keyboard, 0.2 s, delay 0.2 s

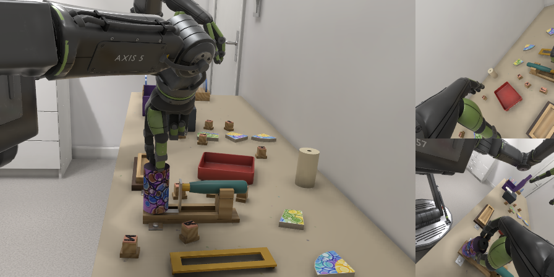R -70 242 642, -1 100 -1, -26 1 97, 34, tips 15 22 124, 24 72 125, 6 71 125, -10 41 63, -22 40 57. L -29 96 914, -1 100 0, -98 0 19, 96, tips 15 12 123, 21 -106 124, 4 -106 125, -13 -107 122, -28 -104 102. Base. Camera 358, 2 30 95, 100 -6 0

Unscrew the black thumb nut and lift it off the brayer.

R> r1 w1 e19 x1 ring 0 0 1
